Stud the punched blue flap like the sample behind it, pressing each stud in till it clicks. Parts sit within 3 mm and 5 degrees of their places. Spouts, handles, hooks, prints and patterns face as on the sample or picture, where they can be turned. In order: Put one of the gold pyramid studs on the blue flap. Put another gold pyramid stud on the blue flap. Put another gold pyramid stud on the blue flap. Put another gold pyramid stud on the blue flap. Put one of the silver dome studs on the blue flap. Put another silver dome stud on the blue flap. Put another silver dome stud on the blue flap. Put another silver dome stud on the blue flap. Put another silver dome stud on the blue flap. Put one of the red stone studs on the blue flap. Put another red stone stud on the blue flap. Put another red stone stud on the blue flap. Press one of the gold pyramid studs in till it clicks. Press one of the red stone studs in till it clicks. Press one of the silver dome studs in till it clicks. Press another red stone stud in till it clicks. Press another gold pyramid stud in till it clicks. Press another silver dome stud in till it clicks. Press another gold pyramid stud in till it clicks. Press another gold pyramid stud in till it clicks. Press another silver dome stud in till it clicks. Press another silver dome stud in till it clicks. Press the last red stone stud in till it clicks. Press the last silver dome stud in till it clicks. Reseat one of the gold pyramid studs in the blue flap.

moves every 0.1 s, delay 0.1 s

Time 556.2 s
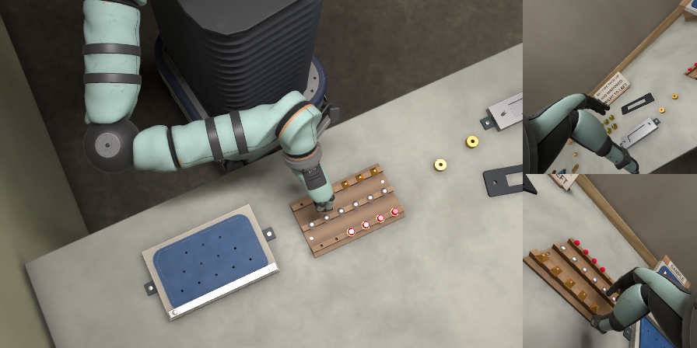C576 R524802315500600500540500408023t513514605i513561605m505537563e440758327 L606741379500600500445500584081t513510603i518411604m503410605e617723465

R498502501t500502500i500499500
Rt500508498i501489497m500500499
Rt500501500i500498500m500500499
Rt500503500i500498500
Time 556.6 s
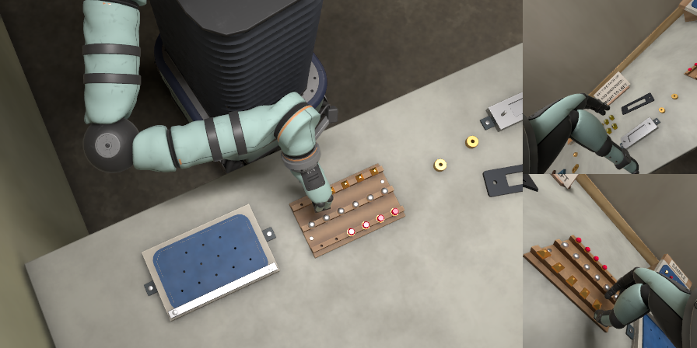C576 R524804315500600500540500408010t513522604i513553604m505537562e439759327 L606741379500600500445500584081t513510603i518411604m503410605e617723465

Rt501516496i502487496m500500498
Rt500501500i500502500m500500501
Ri499505501m500500501
Rt499493502
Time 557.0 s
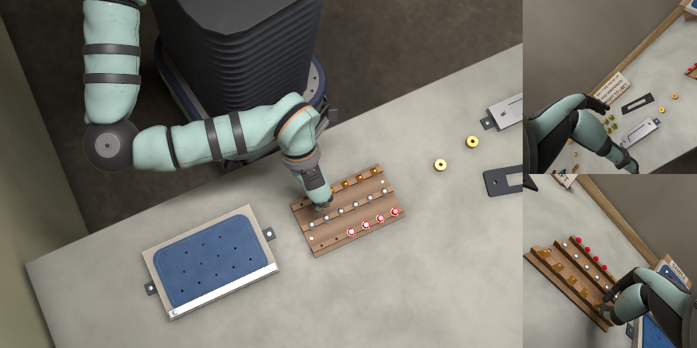C576 R524804315500600500540500408002t513528603i514549604m505537562e439759327 L606741379500600500445500584081t513510603i518411604m503410605e617723465

hold
hold
hold
R500503500
R501507500
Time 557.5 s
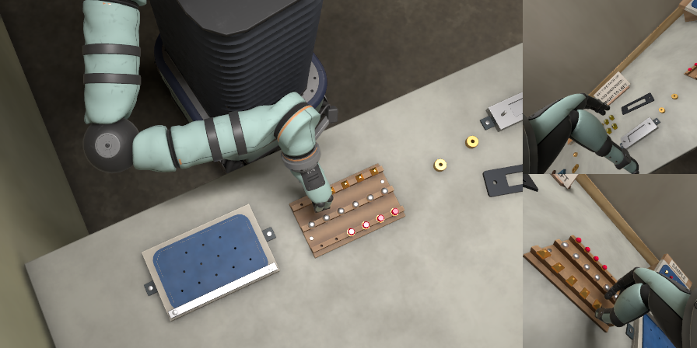C576 R524804315500600500540500408011t512523605i513555605m505537562e439759327 L606741379500600500445500584081t513510603i518411604m503410605e617723465

R500508500
R499506500t500504500i500498500
R499503501t500506500i500496500
R499501501
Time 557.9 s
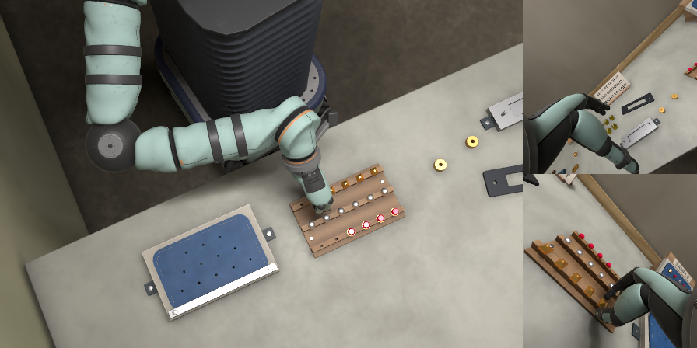C576 R524808315500600500540500408008t513525605i513554605m505537562e440761328 L606741379500600500445500584081t513510603i518411604m503410605e617723465

Rt500505500i500496500
Rt500501500i500496500
Rt500502499i500499500
Rt501506498i501496498m500500499
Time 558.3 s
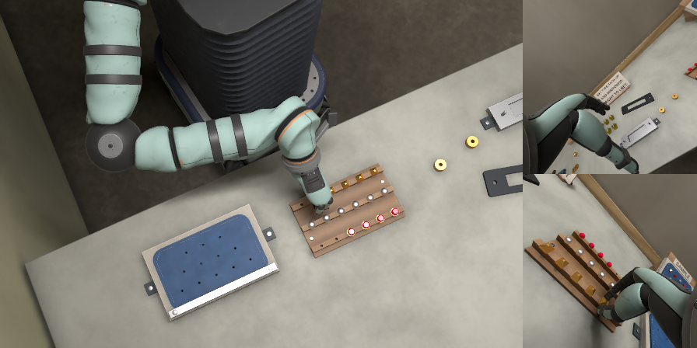C576 R524808315500600500540500408004t513528605i513551606m505537562e440762328 L606741379500600500445500584081t513510603i518411604m503410605e617723465

R499494500t501511497i501492497m500500497
R498488500t501511497i502490497
R493482495m500500497
R486481488m500500497
